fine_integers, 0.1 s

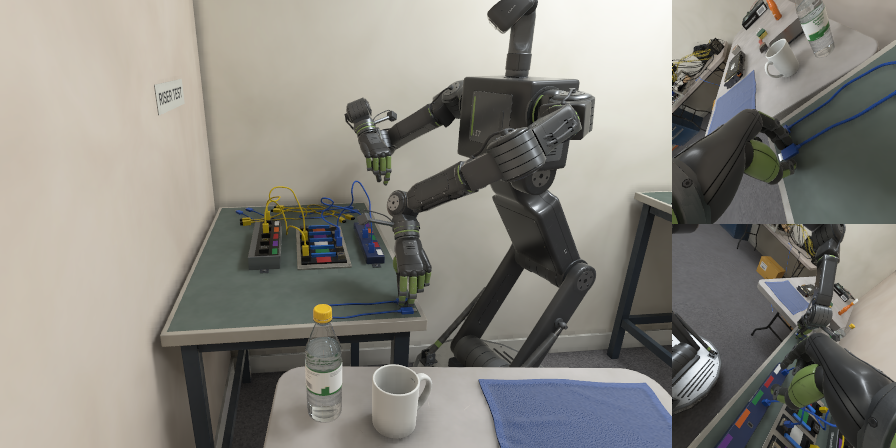R 377 -113 205, -6 6 -100, 3 100 5, 15, tips 15 25 124, 15 69 125, 7 43 74, -10 40 66, -22 40 59. L 492 233 15, 2 0 -100, -27 -96 -1, 22, tips 15 -27 124, 24 -64 125, 6 -64 125, -10 -40 66, -21 -39 59. Base. Camera 983 1047 553, -34 -87 -35, -93 37 -1
37680,-11297,20490,-377,-30745,-844,1543,1526,2543,12418,1530,6857,12526,651,4315,7442,-998,4041,6627,-2156,3958,5914,49241,23346,1489,-31046,4305,-278,2179,1463,-2737,12437,2375,-6417,12505,622,-6415,12528,-995,-4002,6580,-2144,-3865,5934,0,0,0

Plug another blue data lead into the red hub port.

37693,-11277,20496,-377,-30752,-827,1547,1525,2569,12418,1519,6824,12524,647,4327,7464,-1001,4063,6589,-2128,3966,5922,49202,23414,1349,-31025,4282,-253,1351,1463,-3237,12437,2375,-6017,12505,622,-5915,12528,-1002,-4040,6540,-2092,-3877,5878,6,4,1
